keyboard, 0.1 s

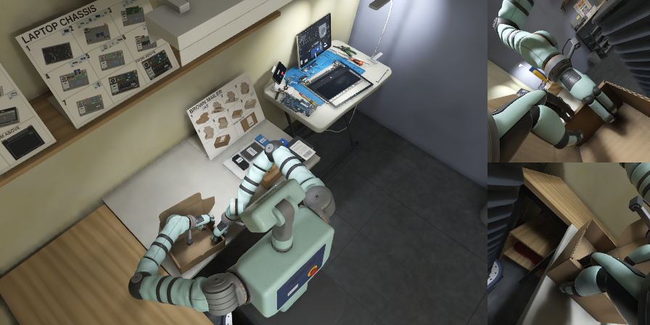R -88 1575 726, 2 100 2, -84 3 -54, 6, tips 12 38 105, 18 56 104, 4 57 104. L -146 1519 756, 17 98 12, -78 21 -58, 26, tips 13 -21 104, 18 -60 105, 3 -58 105. Base. Camera 1597, 1 81 59, 100 -1 0

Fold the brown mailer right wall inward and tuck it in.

R> x6 thumb 1 -1 0 L> r1 x3 thumb 0 -3 1 index 0 1 1 middle 0 5 0
